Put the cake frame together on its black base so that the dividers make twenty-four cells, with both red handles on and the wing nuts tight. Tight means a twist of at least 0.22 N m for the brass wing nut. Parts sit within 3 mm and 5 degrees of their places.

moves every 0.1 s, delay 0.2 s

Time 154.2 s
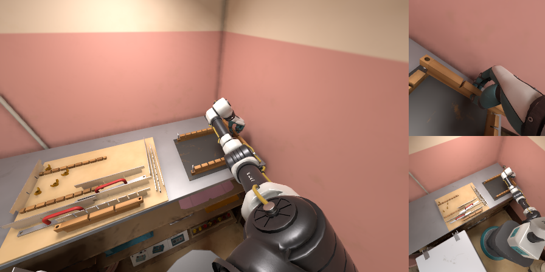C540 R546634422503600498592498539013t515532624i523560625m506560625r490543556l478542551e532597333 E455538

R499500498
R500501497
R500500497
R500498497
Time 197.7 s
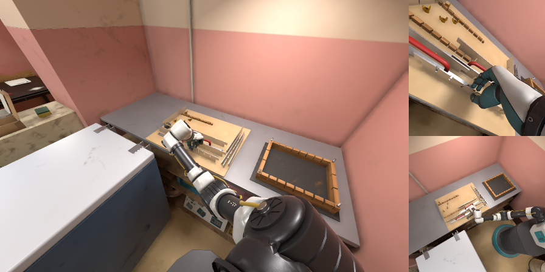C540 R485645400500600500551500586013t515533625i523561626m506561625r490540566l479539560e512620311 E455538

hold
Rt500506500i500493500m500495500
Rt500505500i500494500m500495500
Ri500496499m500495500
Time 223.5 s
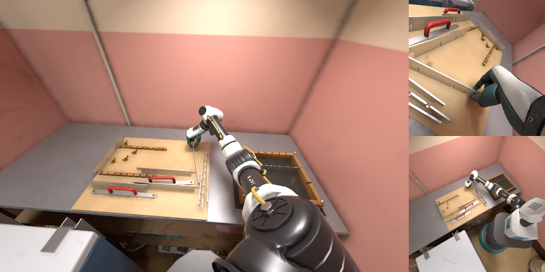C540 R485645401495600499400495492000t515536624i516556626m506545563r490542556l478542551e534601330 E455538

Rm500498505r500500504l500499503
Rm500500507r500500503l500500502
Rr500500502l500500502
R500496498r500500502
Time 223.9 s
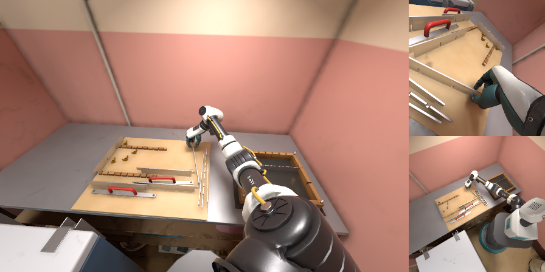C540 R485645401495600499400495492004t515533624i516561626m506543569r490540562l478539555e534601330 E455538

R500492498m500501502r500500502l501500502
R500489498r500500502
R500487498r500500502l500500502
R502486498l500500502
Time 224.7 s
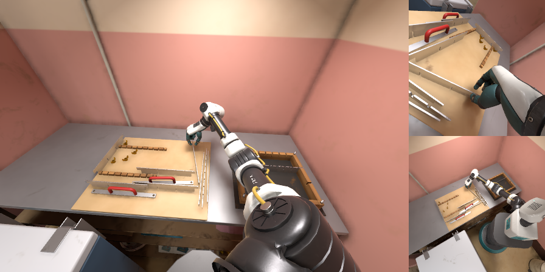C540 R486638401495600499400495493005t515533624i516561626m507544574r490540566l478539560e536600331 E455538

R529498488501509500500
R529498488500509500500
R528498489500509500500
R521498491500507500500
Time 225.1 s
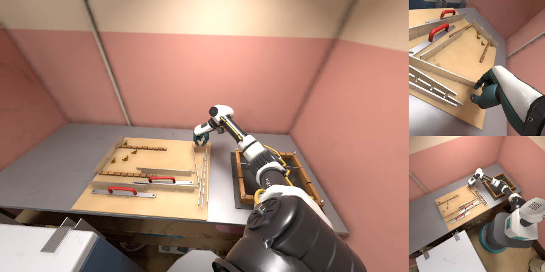C540 R497637397495600501400495505005t515533624i516561626m507544574r490540566l478539560e554599327 E455538

R510498494
hold
hold
hold
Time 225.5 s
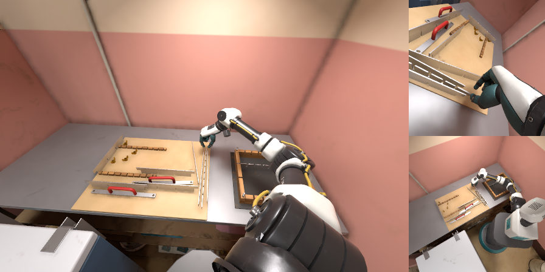C540 R504637395495600501401495513005t515533624i516561626m507544574r490540566l478539560e569590324 E455538

hold
hold
hold
hold
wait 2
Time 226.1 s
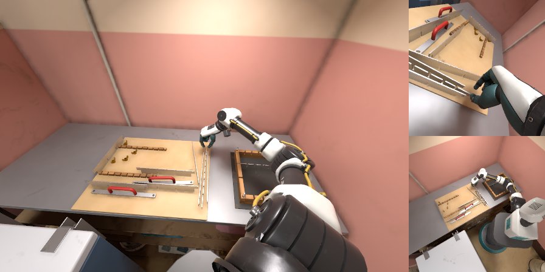C540 R504637395495600501401495513005t515533624i516561626m507544574r490540566l478539560e569590324 E455538

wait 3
R499504499
R499508499
R499509498
R500507498500500500500
R500507499
R500507499
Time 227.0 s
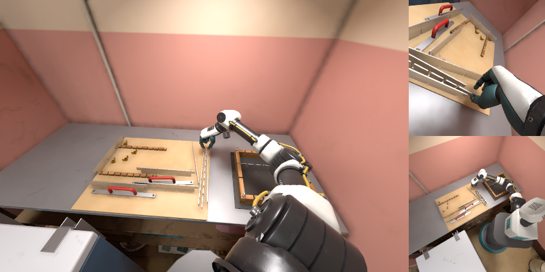C540 R504640395495600501401495513005t515533624i516561626m507544574r490540566l478539560e568593323 E455538

R499506499
R500505498
R500503498
hold
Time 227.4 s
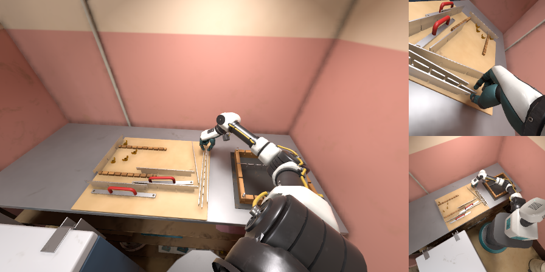C540 R504643395495600501401495513005t515533624i516561626m507544574r490540566l478539560e567595323 E455538

hold
Rt500504500i501495500
hold
Rt500504500i501494500
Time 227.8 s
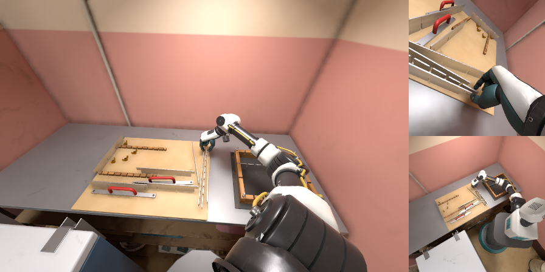C540 R504645394495600501401495513003t515534624i516560626m507544574r490540566l478539560e567595323 E455538

Rt499504500i500495500
Rt499504500i500495500
Rt500504500i500496499
Rt501503499i501495498m500500499l500500499
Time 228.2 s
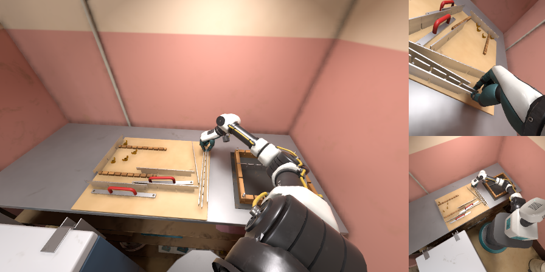C540 R504645394495600501401495513000t515538624i516555626m507544574r490540566l478539560e567595323 E455538

Rt501507497i501492497m500500497r500500498l500500498
Rt501508497i502491497r500500497l501500497
R499498499t501509497i502491497m500500497r500500497l501501497
Rm500500497r500500497
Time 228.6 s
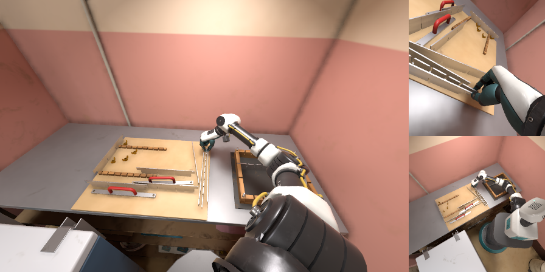C540 R504645394495600501401495513000t515539624i516553626m507544572r490540565l478539558e567595323 E455538

Ri501491497m500500497r500500497l501501498
Rm500500497r500500497l500500498
hold
R500497500m500500497r500501497l500500498
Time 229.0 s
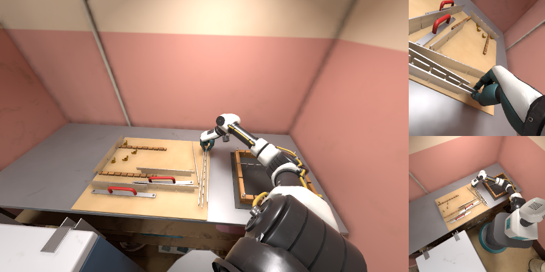C540 R504645395495600501401495513000t515539624i517553626m507544568r490540561l479540555e567595323 E455538

R500497502501500500500
R500497505503500500500m500500497r500501498l500501498
R501498508504500500500
R501498511505500500500m500501498r499501498l500501498
R501498513505500500500
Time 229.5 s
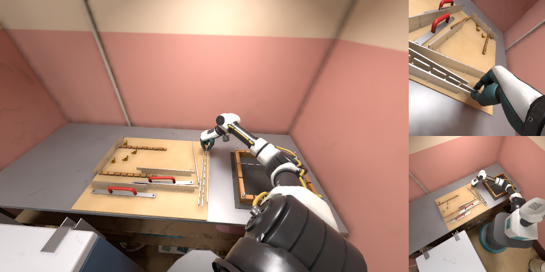C540 R504644396495600502401495513000t515539624i517553626m507544565r490541558l479540553e566596323 E455538

R501497515506500499500
R500498516507500499500
R500498516507500499500
R501498515507500500500
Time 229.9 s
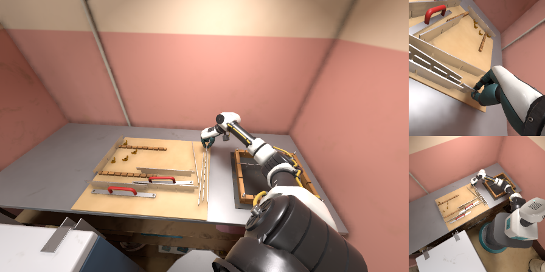C540 R504644402495599509401494512000t515539624i517553626m507545563r490542556l478541551e563597324 E455538

R501498511505500500500
hold
hold
R500498498501500500500
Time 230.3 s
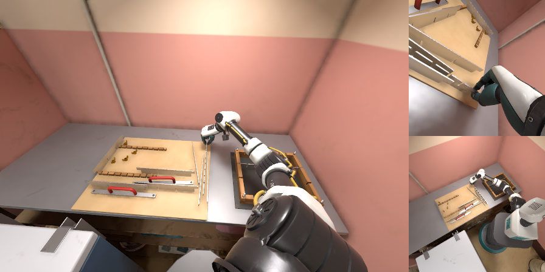C540 R505644409496598518401493512000t515539624i517553626m507545563r490542556l478541551e559598325 E455538

hold
hold
hold
hold
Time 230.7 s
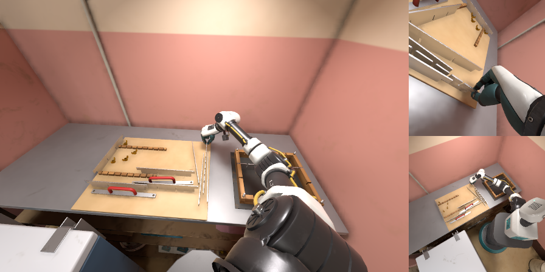C540 R505644409496598519401493512000t515539624i517553626m507545563r490542556l478541551e559598325 E455538

hold
R500498504502501501500
R500498510505502501500
R500498515507502501500
R501498518508501500500
R501498519508500500500
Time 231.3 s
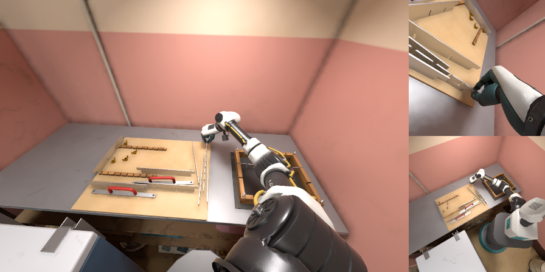C540 R505644412495597523401492513000t515539624i517553626m507545563r490542556l478541551e558599325 E455538

R501498521509500500500
R501499521509500499500
R501499520509500499500
R501498519509500499500
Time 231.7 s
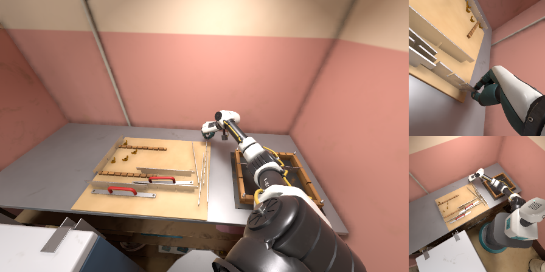C540 R505644421495594534401490512000t515539624i517553626m507545563r490542556l478541551e553599327 E455538

R501498518508500499500
R501498515507500500500
R501499511505500500500
R501499506
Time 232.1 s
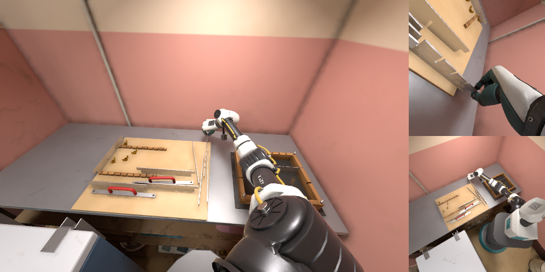C540 R506644431496590544401490511000t515539624i517553626m507545563r490542556l478541551e546598330 E455538

hold
R500498498501501500500
hold
hold
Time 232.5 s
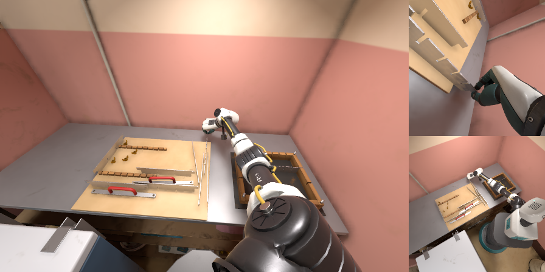C540 R506645433496588547401489511000t515539624i517553626m507545563r490542556l478541551e542597332 E455538

hold
hold
hold
R500498497
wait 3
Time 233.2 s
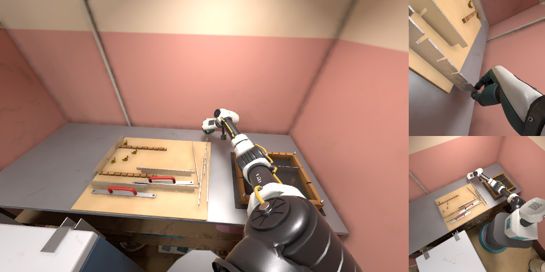C540 R506645433496588548401489512000t515539624i517553626m507545563r490542556l478541551e543598331 E455538

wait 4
Rt502507498i501494498r500501500
Rt500502499i500498499
Rt500499500i500501500r500499500
Rt500497500i500503500r500499500
Rt500495500i499505500
Rt501493500i499508499m500498503r500500503l500500503
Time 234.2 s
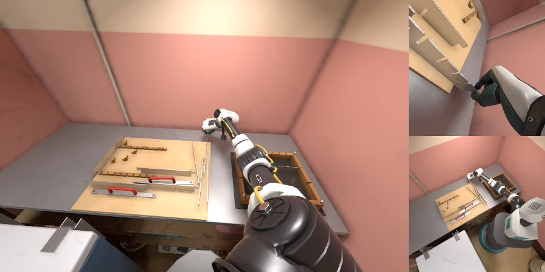C540 R506645433496588547401489512000t514538624i516554626m507545563r490542556l478541551e543598331 E455538

Rt500497500i499506500m500499503r500499504l500499503
Rt500499500i499503500m500499507r500499507l501498506
Rm500500506l500499503
Ri500499500m500500504r500500502l500500502
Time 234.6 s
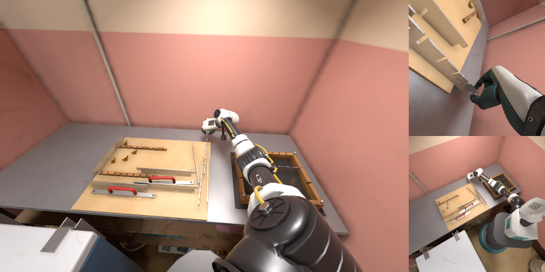C540 R506645433496588547401489512005t515533624i516561625m507544566r490541559l478541554e543598331 E455538

R501497498m500500502r500500502l500500502
R501493498m500500502r500500502
R500489498r500500502
R500486498m499500502r500500502l501500501
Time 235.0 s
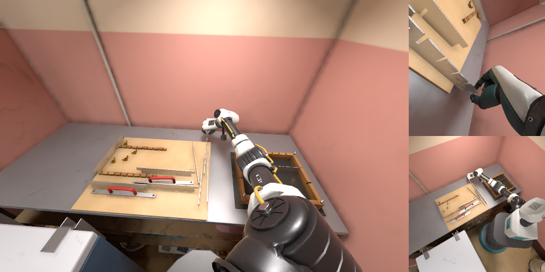C540 R506645433496588548401489512005t515533624i515561626m507543572r490540564l478540557e543598331 E455538

R500485496499500500500r500500501l501500501
R500484489497499500500
R499485481494499500500
R498490470489499500500
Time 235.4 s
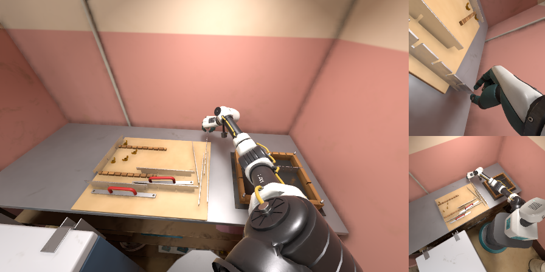C540 R506640433496588547401489512005t515533624i516561626m506543574r490540566l479540559e545597331 E455538

R497494463486500501500
R497497460485500501500
R497497460485499501500
R497498459485499501500
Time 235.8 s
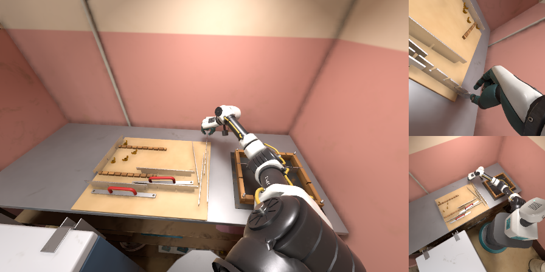C540 R505637420495594532401491512005t515533624i516561626m506543574r490540566l479540559e553597328 E455538

R498497459484500501500
R498498460484500501500
R497497463486499501500
R498498475491499501500
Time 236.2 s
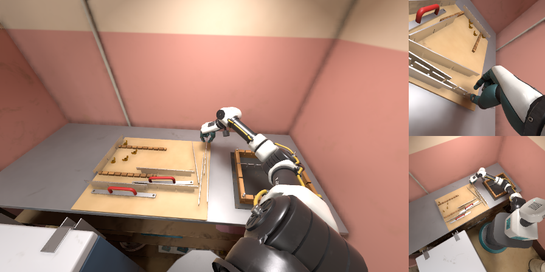C540 R504637403494599512401493513005t515533624i516561626m506543574r490540566l479540559e564594325 E455538

hold
hold
hold
hold
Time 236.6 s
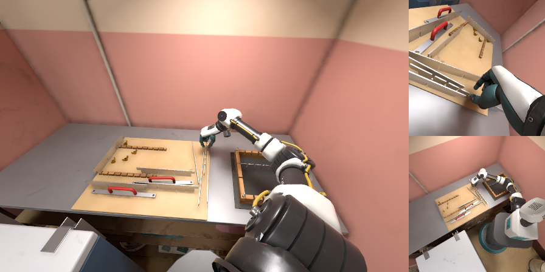C540 R503637395493600501401493513005t515533624i516561626m506543574r490540566l479540559e569590324 E455538

hold
R499498499500500500500
R499498500
hold
hold
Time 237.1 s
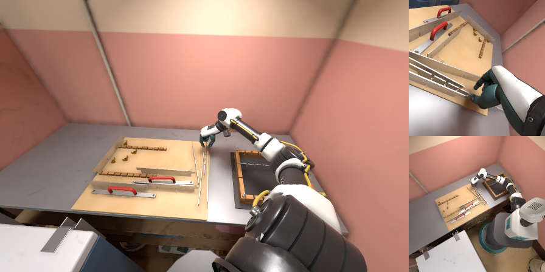C540 R503637395493600501401493513005t515533624i516561626m506543574r490540566l479540559e569591324 E455538

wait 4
R500503498
R500508497500501500500
R500509497
R500507498
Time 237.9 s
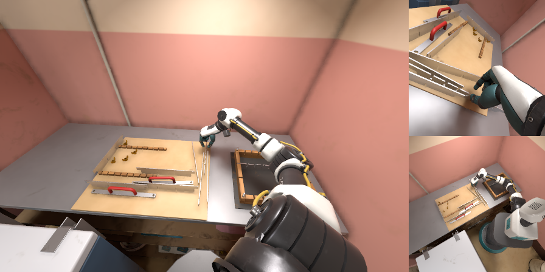C540 R503638395493600501401493513005t515533624i516561626m506543574r490540566l479540559e569591324 E455538

R500506499
R500506499
R499506499
R499506498
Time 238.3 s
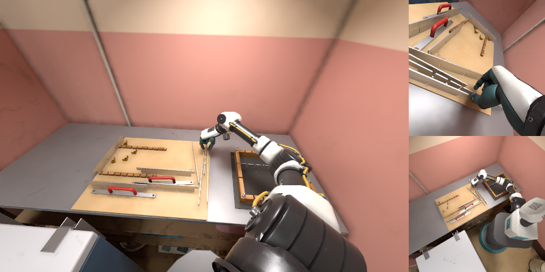C540 R503642395493600501401493514005t515533624i516561626m506543574r490540566l479540559e568593323 E455538

hold
R500500499
hold
Rt500504500i500495500
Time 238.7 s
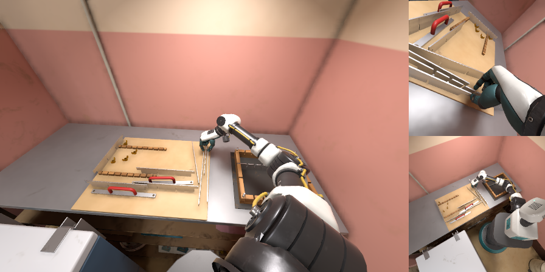C540 R503645395493600501401493514005t515533624i516561626m506543574r490540566l479540559e567595323 E455538

hold
Rt501504500i501494500
Rt500504500i501494500
Rt500504500
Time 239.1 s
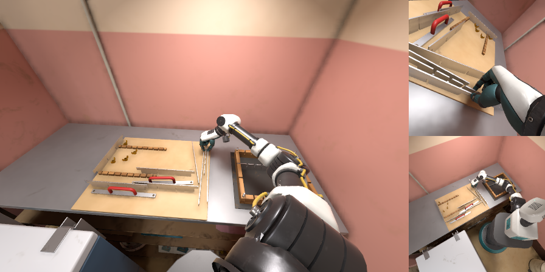C540 R503645395493600501401493514000t515536624i516556626m506543574r490540566l479540559e567595323 E455538

Rt500504500i500496499
Rt500502499i500495498
Rt501506497i502491497m500500498r500500498l500500499
Rt501510496i502489496m501500497r500500497l500500497
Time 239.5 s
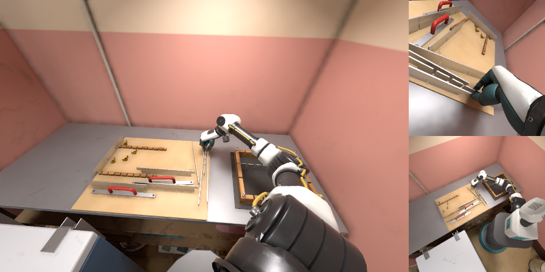C540 R503645395493600501401493514000t515538625i516553626m506543574r490540566l479540559e567595323 E455538

Rm501500497r500500497
Rm500500497r500500497l501501498
Rm500500497r500500497l501501498
Rm500500497r500500497l501501498
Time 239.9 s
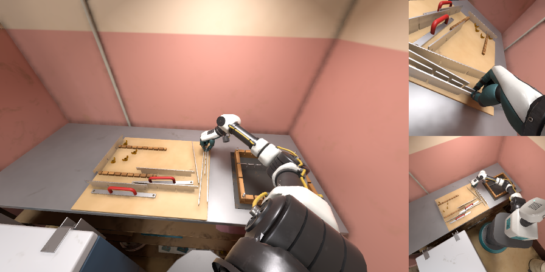C540 R503645395493600501401493514000t515539624i517551625m507543571r490540563l479540556e567595322 E455538

R500497498
Rm500500497r500501497l500500498
R500496499
Rm500500497r500501497l500500498
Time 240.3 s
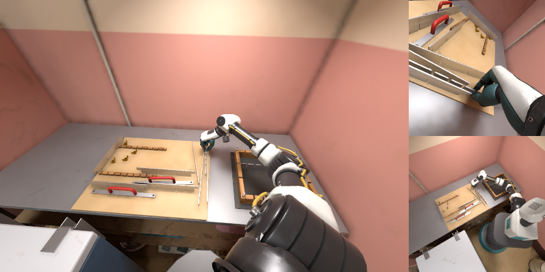C540 R503645395493600501401493514000t515539624i517551625m506543567r490540560l479541554e567595322 E455538

R500496499
R500494499
R500491499m500501499r499501499l500501499
R500487498
